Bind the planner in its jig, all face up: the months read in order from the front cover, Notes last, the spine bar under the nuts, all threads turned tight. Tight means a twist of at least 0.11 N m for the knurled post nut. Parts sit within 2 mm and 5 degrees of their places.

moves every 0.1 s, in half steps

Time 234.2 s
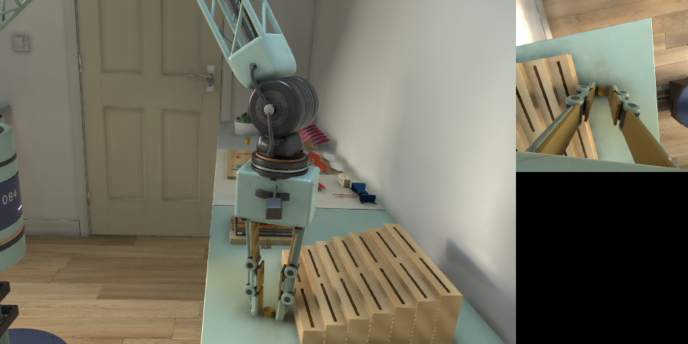C517 R511609418500600500403500525030e444433451

R500502500500500500470
hold
hold
hold
hold
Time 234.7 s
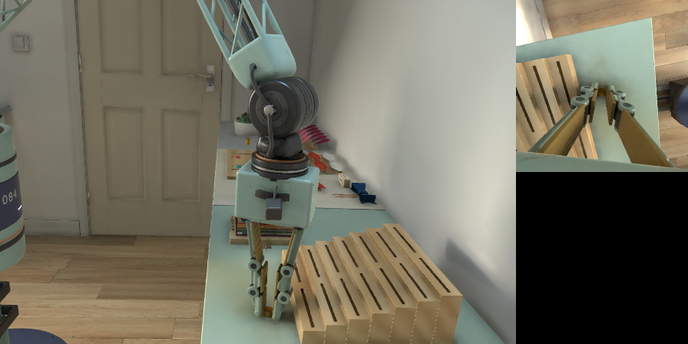C517 R511609418500600500403500525017e444433451

hold
R500494502
R499466510500494500500
R501440522500488502500
R502444544500476502500
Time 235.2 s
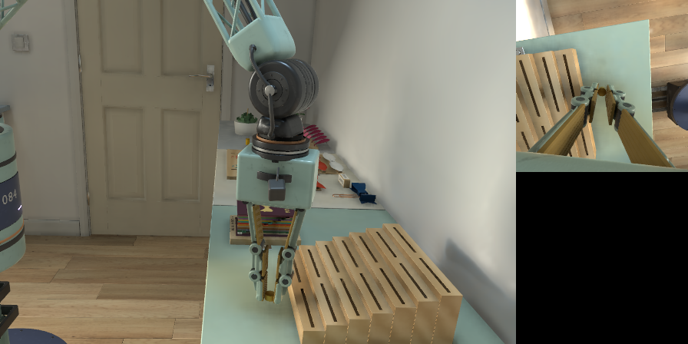C517 R512601422500600500402500519017e442428453

R505470564501466504500
R505484576503460504500
R505482578503460504500
R505484574502460502500
R505484574502460502500
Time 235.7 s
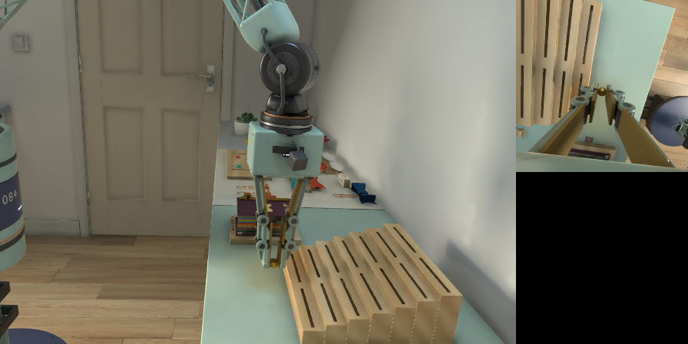C517 R513596441499600500402498482017e442422466

R505480574504460501500
R505482574504460501500
R505484574502460502500
R507484576502460502500
R507482574502462502500
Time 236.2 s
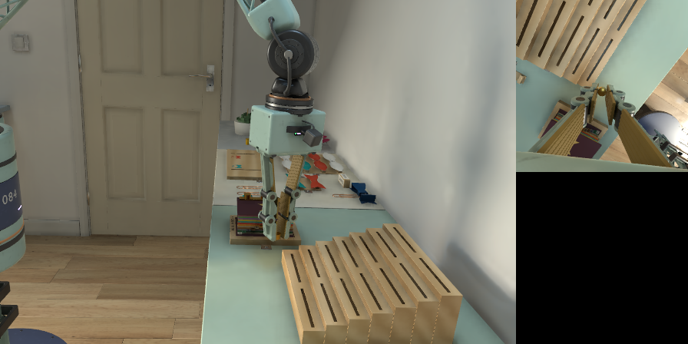C517 R515592461498600500415498448017e442417479

R505484574504460501500
R505484574504460499500
R504484572502460500500
R505482574502460500500
R507482574502460500500
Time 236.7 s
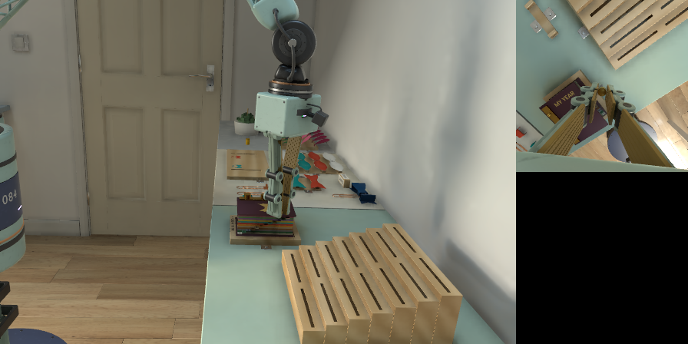C517 R516587480498600499439498420017e442413491

R507482574502462500500
R504484572502462500500
R504484572504460499500
R507484574504460499500
R507482574502460500500
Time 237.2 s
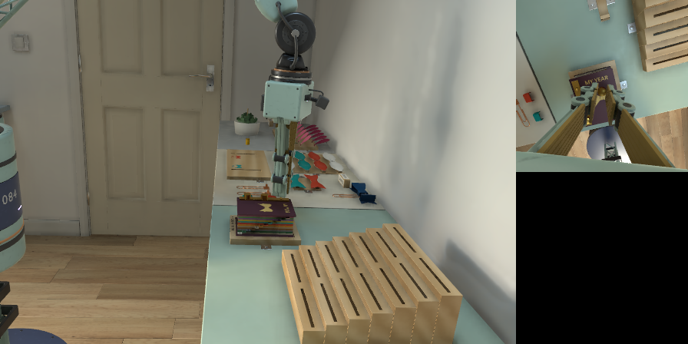C517 R517583499499600499472499404017e440410503

R504486572502462500500
R503500564502466498500
R503518552502472498500
R502532530502482500500
R501534510
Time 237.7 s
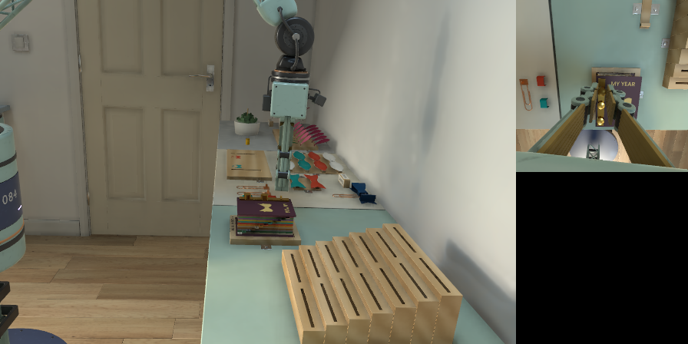C517 R518586512499600499497499400017e441411512

R500522500
hold
hold
hold
R500504500
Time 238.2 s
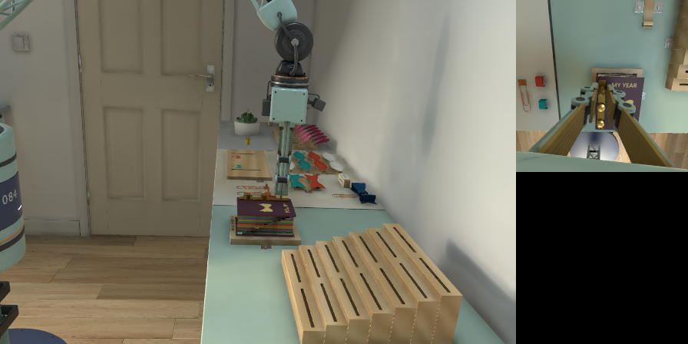C517 R518588512500600500496500400017e443413512

R500506500500504500500
R500508500500516500500
R500506500500530500500
R500506500500538500500
R500508500500536500500
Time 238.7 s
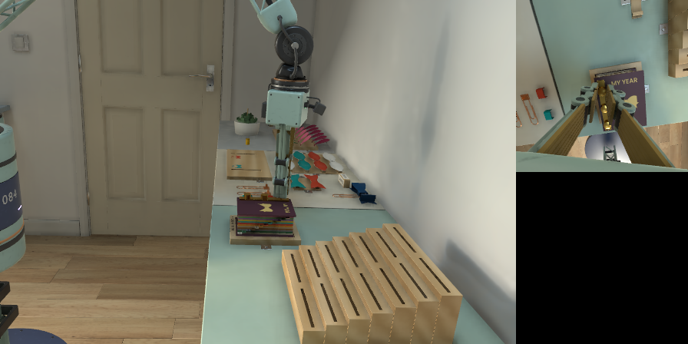C517 R518589512499600500478500403017e444414512

R500508500500522498500
R500506500500514498500
R500502500500536500500
R500502500500566500500
R500502500500580500500
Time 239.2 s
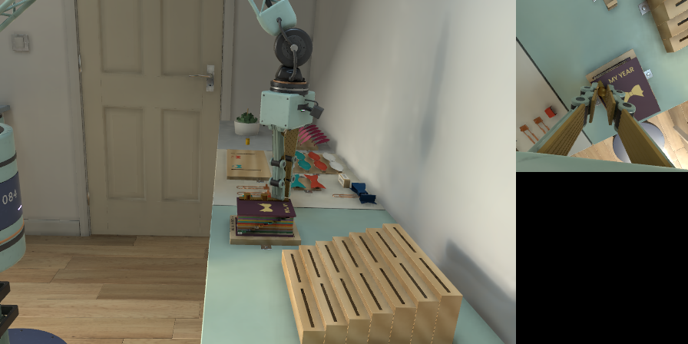C517 R518590512500600500440500420017e444414512

R500502500500584500500
R500502500500584500500
R500502500500584500500
R500502500500584500500
R500502500500584500500
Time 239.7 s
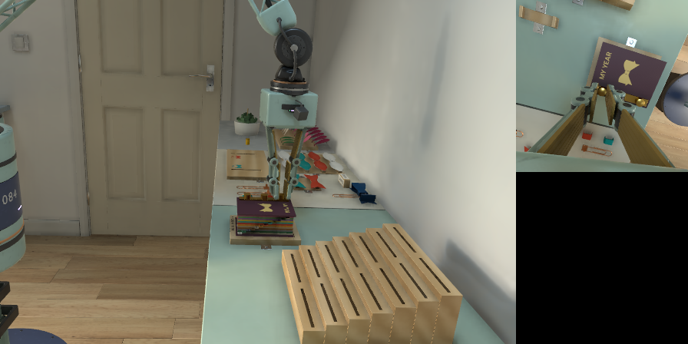C517 R518591512500600500401500485017e444414512

R500502500500584500500
R500502500500584500500
R500502500500584500500
R500502500500584500500
R500502500500584500500
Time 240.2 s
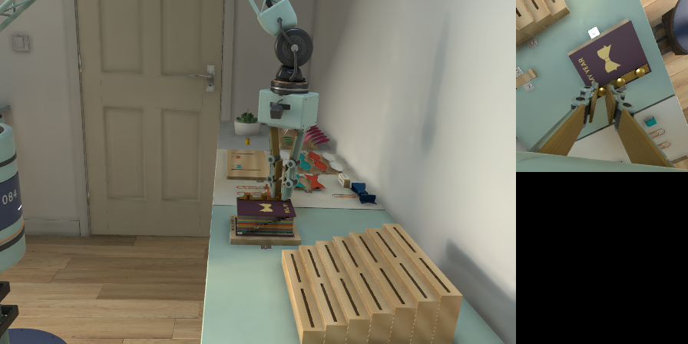C517 R518591512500600500419500559017e444415512

R500502500500584500500
R500502500500584500500
R500502500500584500500
R500502500500572500500
R500502500500542500500
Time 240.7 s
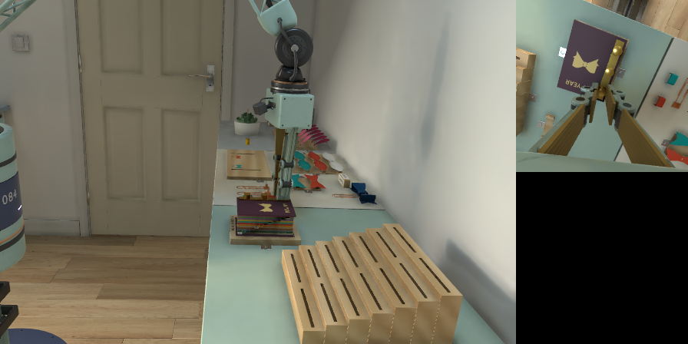C517 R518591512500600500477500597017e444415512

hold
hold
R500500500500500500510
R500500500500500500508
hold
hold
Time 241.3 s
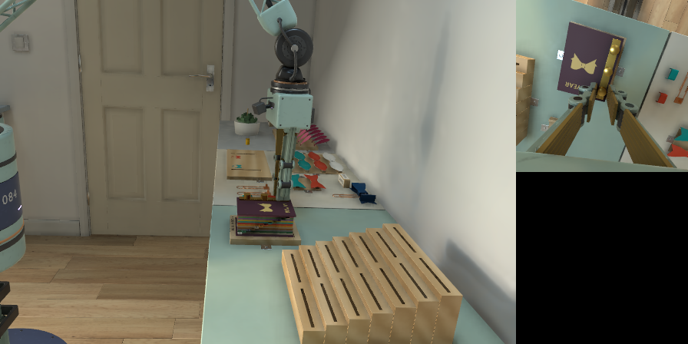C517 R518591512500600500479500598025e444415512

hold
R500500500500476500500
R500500502500442500500
R500500502500422500500
R500500500500416500500
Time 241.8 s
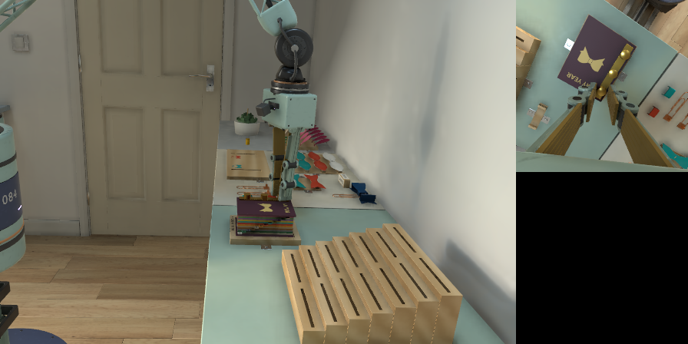C517 R519591513500600500447500585025e444415512

R500500500500416500500
R500500500500416500500
R500500500500418500500
R500500500500418500500
R500500500500418500500
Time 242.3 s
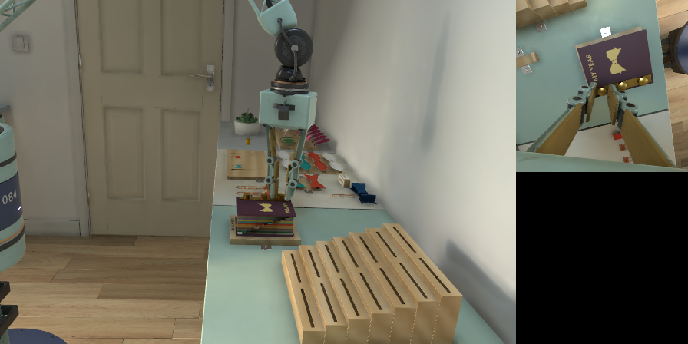C517 R519591513500600500403500524025e444415512

R500500500500418500500
R500500500500418500500
R500500500500416500500
R500500500500416500500
R500500500500418500500
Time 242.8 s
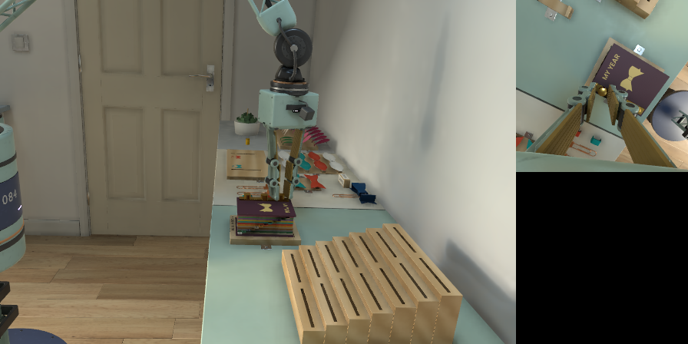C517 R518591513500600500413500450025e444414512

R500500500500418500500
R500500500500418500500
R500500500500416502500
R500500500500416502500
R500500500500418500500
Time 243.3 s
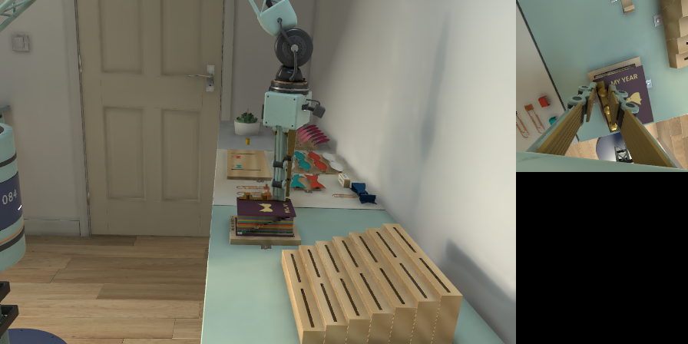C517 R518591513500600500465500406025e444415512

R500500500500418500500
R500498500500418500500
R500500500500416500500
R498500500500416500500
R500500500500418500500
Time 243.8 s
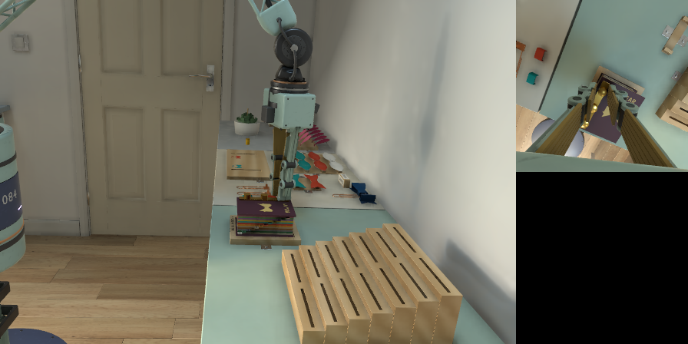C517 R518591513500600500546500411025e444414512

R500500500500418500500
R500500500500416500500
R500500500500416500500
R500500500500418500500
R500500500500418500500
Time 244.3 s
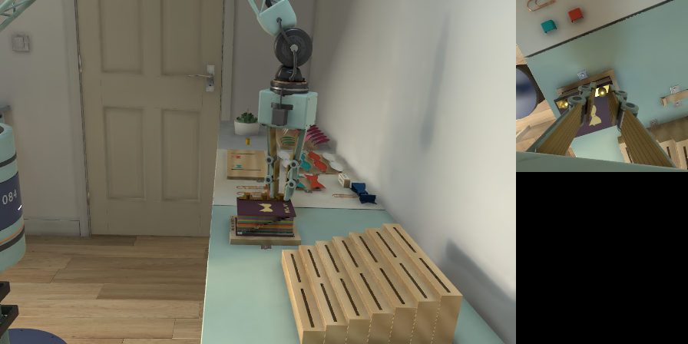C517 R518591513500600500595500468025e444414512

R500500500500418500500
R500500500500418500500
R500500500500418500500
R502500500500416500500
R502500500500416500500
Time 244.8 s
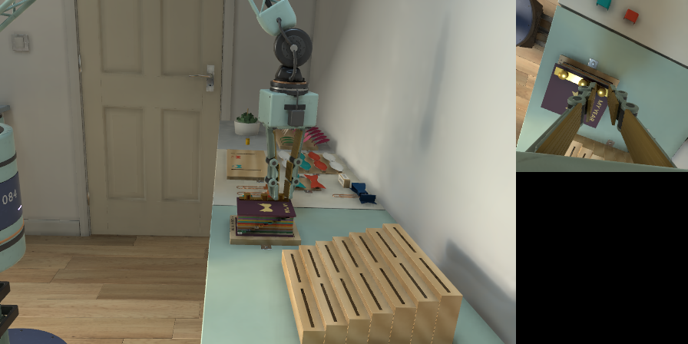C517 R518591513500600500591500543025e444414512

R500500500500418500500
R498500500500418500500
R500498500500418500500
R500500500500418500500
R500500500500430500500
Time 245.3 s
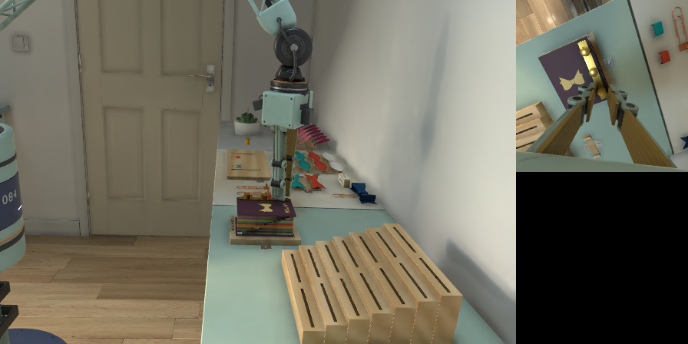C517 R518590513500600500536500593025e444414512

R500500500500460500500
hold
hold
hold
R500500500500502500475
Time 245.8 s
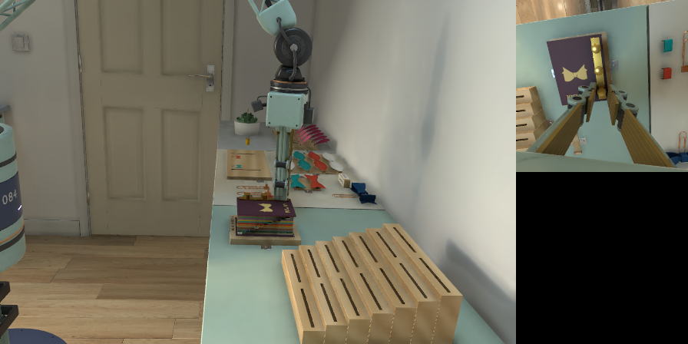C517 R518590513500600500519500598025e444414512

hold
hold
hold
hold
hold
R500500500500512500500
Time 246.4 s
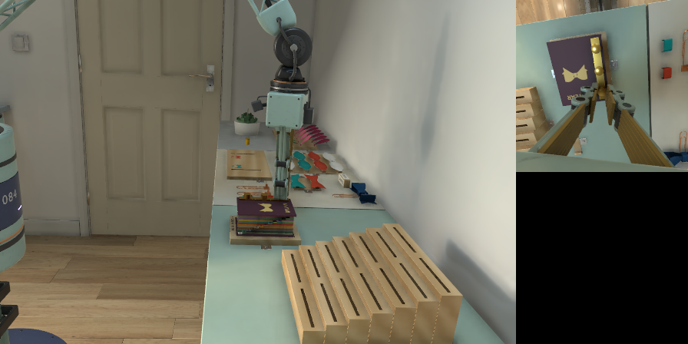C517 R518590513500600500520500598016e444414512

R500500500500544500500
R500500500500570500500
R500500500500582500500
R500500500500582500500
R500500500500582500500
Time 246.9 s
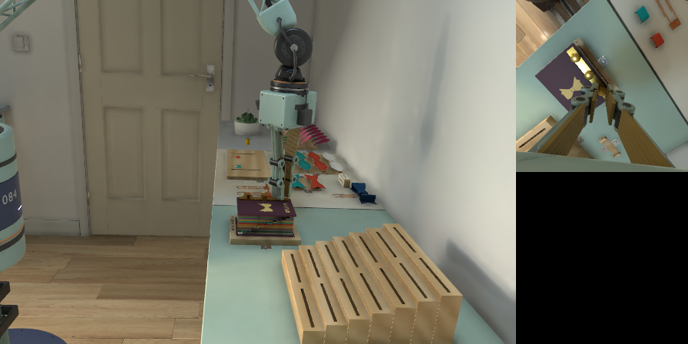C517 R518590513500600500571500571016e444414512

R500500500500584500500
R500500500500584500500
R500500500500582500500
R500500500500582500500
R500500500500582500500
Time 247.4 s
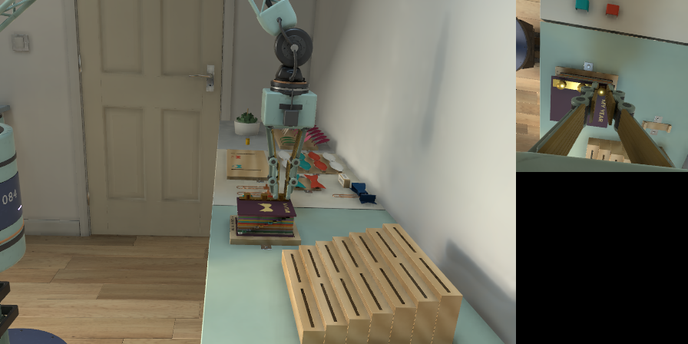C517 R518590513500600500600500502016e444414512

R500500500500584500500
R500500500500584500500
R502500500500584500500
R502500500500582500500
R502500500500582500500
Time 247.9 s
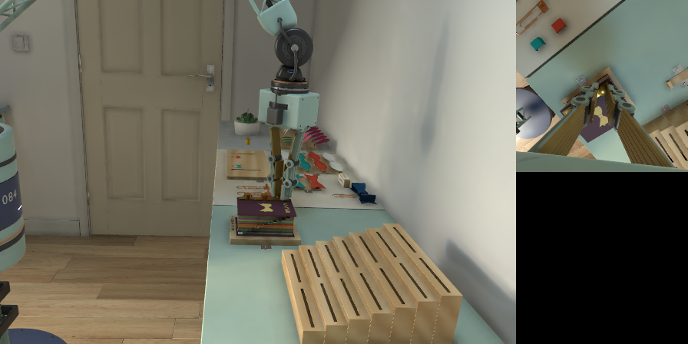C517 R518590512500600500573500432016e444415512

R500500500500582500500
R500500500500584500500
R500500500500584500500
R500500500500584500500
R500500500500582500500
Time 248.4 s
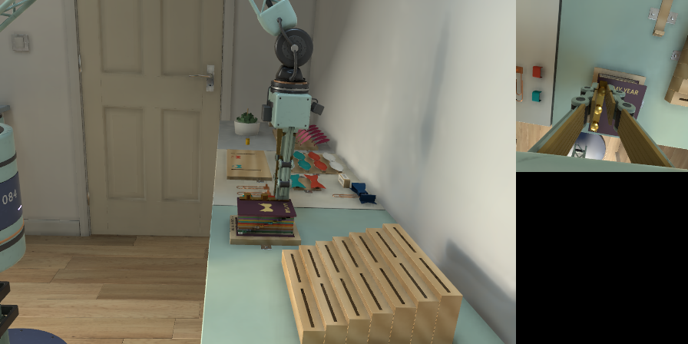C517 R518591513500600500506500400016e444414512

R500500500500582500500
R500500500500584500500
R500500500500584500500
R500500500500582500500
R500500498500582500500
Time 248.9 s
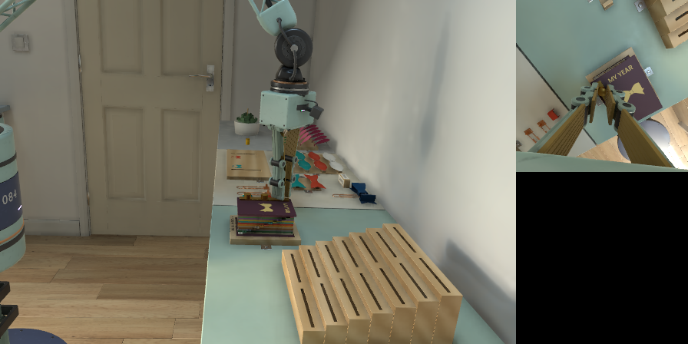C517 R518591513500600500435500424016e444414512

R500500498500582500500
R500500498498584500500
R500500500498584500500
R500500500500584500500
R500500500500582500500
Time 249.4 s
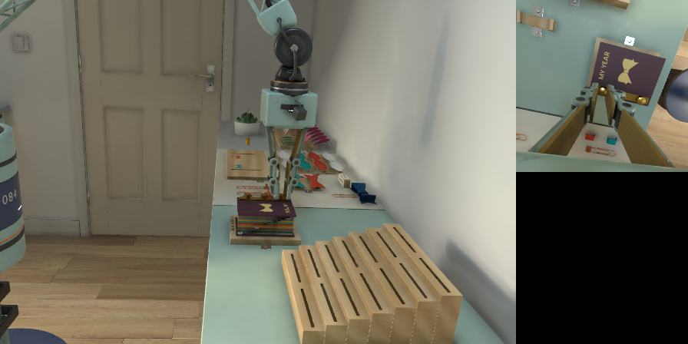C517 R519591512500600500400500490016e444414512

R500500500500582500500
R498500500500582500500
R498500500500584500500
R498500500500584500500
R500500500500582500500
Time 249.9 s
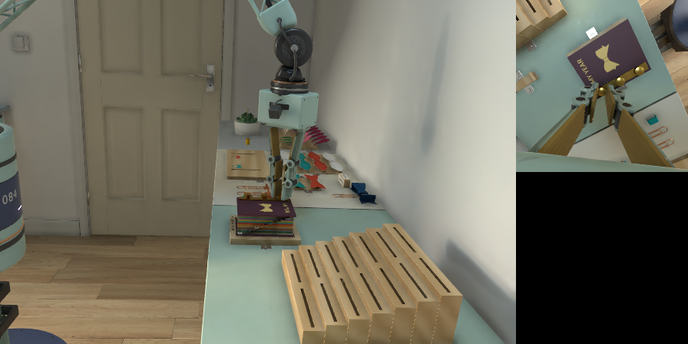C517 R518591512500600500422500562016e444414512

R500500500500582500500
R500500500500582500500
R498500500500580500500
R498500500500554500500
hold
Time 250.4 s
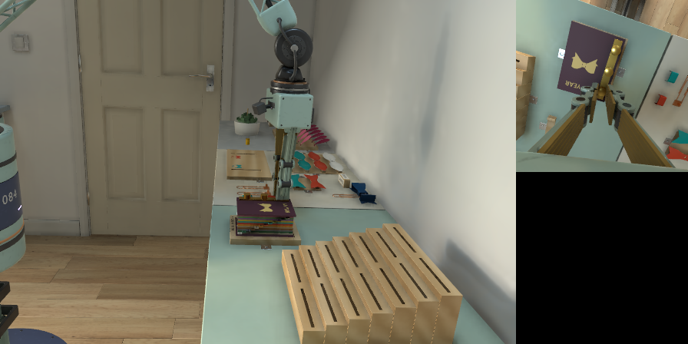C517 R518591512500600500478500598016e444414512

R500500500
hold
R500500500500500500510
R500500500500500500509
hold
hold
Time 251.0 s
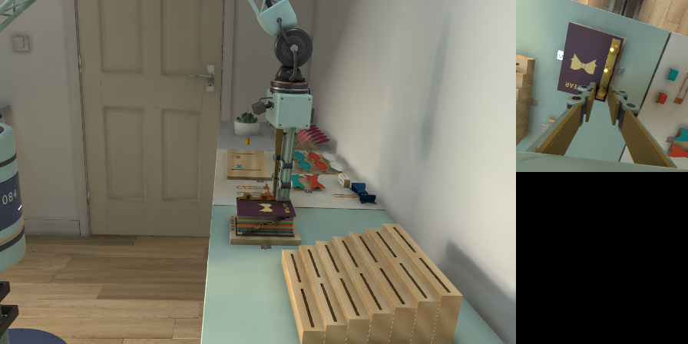C517 R518591512500600500479500598025e444414512

R500500500500496500500
R500500500500470500500
R500500500500438500500
R500500500500420500500
R500500500500416500500
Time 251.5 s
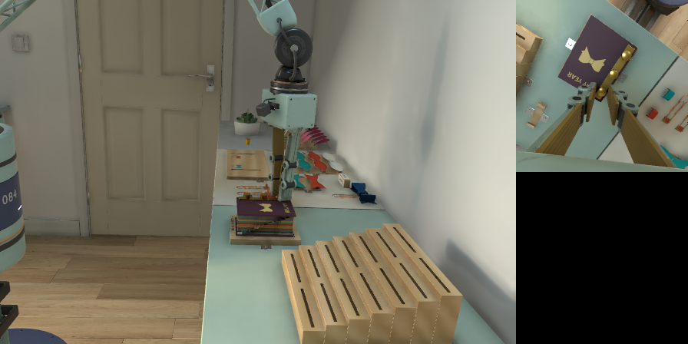C517 R518591512500600500444500583025e444414512

R500500500500416500500
R500500500500418500500
R500500500500418500500
R500500500500418500500
R500500500500416500500
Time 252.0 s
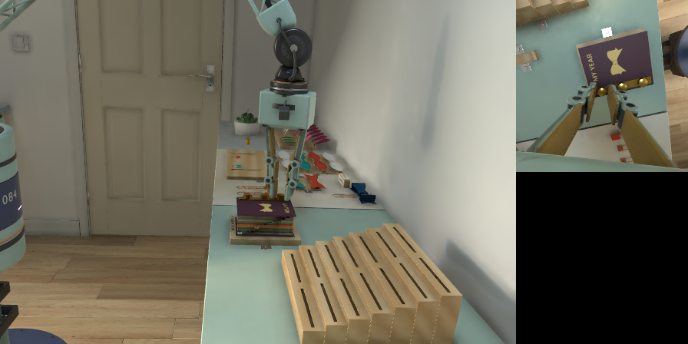C517 R518591512500600500402500521025e444414512

R500500500500416500500
R502500500500418500500
R502500500500418500500
R500500500500416500500
R498500500500418500500
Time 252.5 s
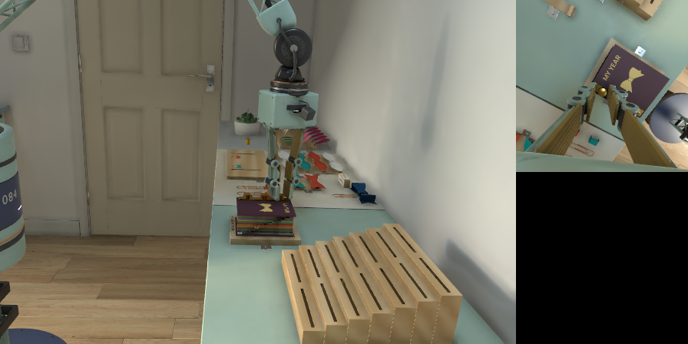C517 R518591512500600500415500447025e444414512

R500500500500418500500
R500500500500418502500
R500500500500418502500
R500500500500418500500
R500500500500416500500
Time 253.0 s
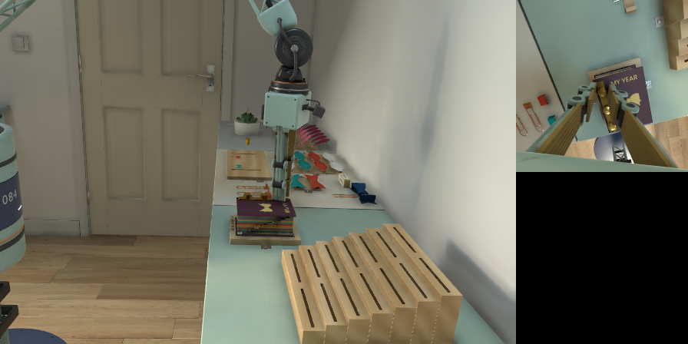C517 R518591512500600500474500403025e444414512

R500500500500416500500
R500500500500418500500
R498500500500418500500
R500500500500416500500
R500500500500416500500
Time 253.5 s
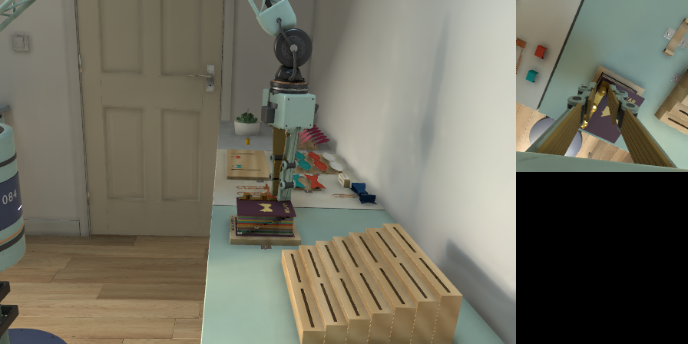C517 R518591512500600500549500413025e444414512

R500500500500418500500
R500500500500418500500
R500500500500418500500
R500500500500418500500
R500500500500418500500
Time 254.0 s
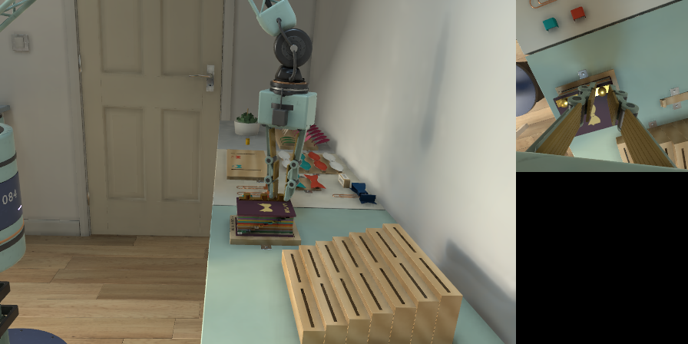C517 R518591512500600500596500471025e444414512

R500500500500416500500
R500500500500416500500
R500500500500418500500
R500500500500418500500
R500500500500416500500
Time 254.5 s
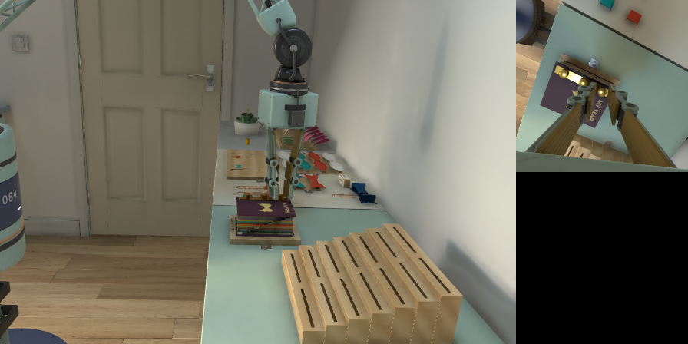C517 R518591512500600500589500545025e444414512

R500500500500416500500
R502500500500418500500
R502500500500418500500
R500500500500418500500
R498500500500436500500
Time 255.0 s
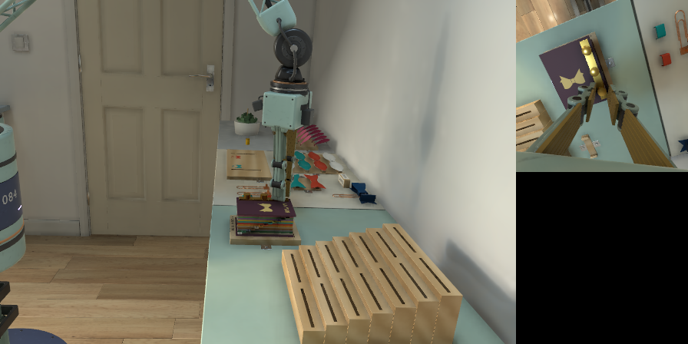C517 R518591512500600500533500595025e444414512

R500500500500468500500
hold
hold
hold
R500498500500500500475
hold
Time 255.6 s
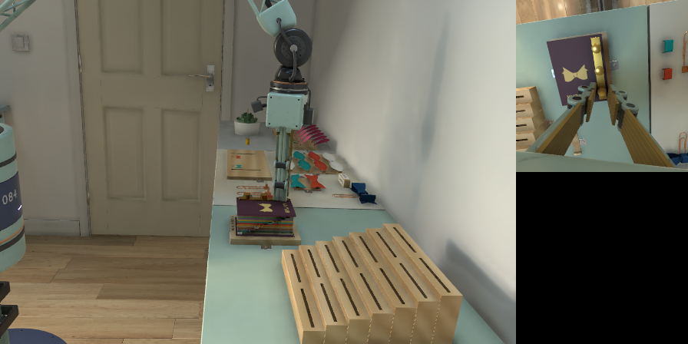C517 R518591512500600500519500598025e444414512

hold
hold
hold
hold
R500502500500520500500
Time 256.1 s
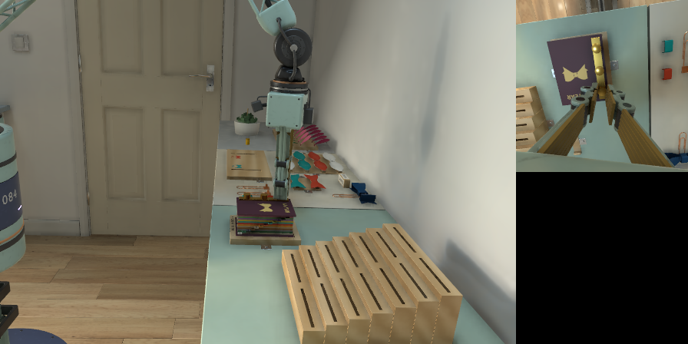C517 R518590512500600500519500598017e444414512

R500502500500552500500
R500502500500574500500
R500502502500582500500
R500502502500584500500
R500502502500584500500
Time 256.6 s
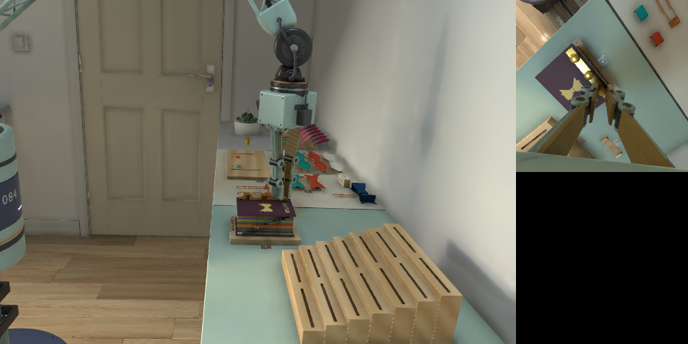C517 R518591512500600500573500569017e444414512

R500502500500582500500
R500502502500582500500
R500502502500584500500
R500502502500584500500
R500502502500582500500
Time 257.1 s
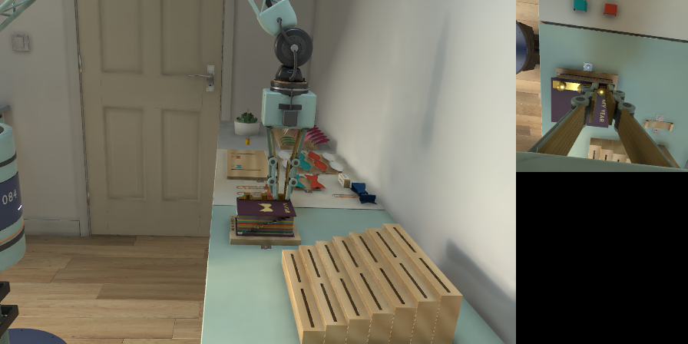C517 R518591512500600500600500507017e444414512

R502502502500582500500
R502502502500584500500
R502502500500584500500
R500502500500584498500
R500502500500584498500
